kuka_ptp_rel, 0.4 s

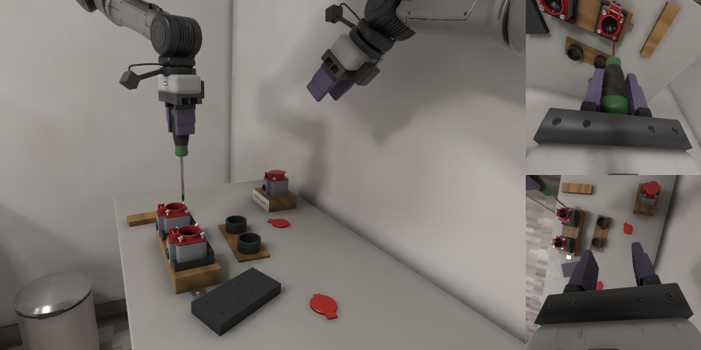R joints -19 37 -16 132 50 -62 -34, 294 -176 346, 29 60 -74, 91 -42 1, 50. L joints 58 29 -123 123 36 -72 -101, 226 102 258, 1 -2 -100, 56 83 0, 29. Torso joints 691. Base. Camera -353 -271 372, 91 30 -30, 33 -94 4

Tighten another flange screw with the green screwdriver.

L: PTP_REL {A1 -12.51, A2 4.34, A3 14.61, A4 -0.06, A5 -2.94, A6 -8.86, A7 40.85}
L: GRIP(0.0)
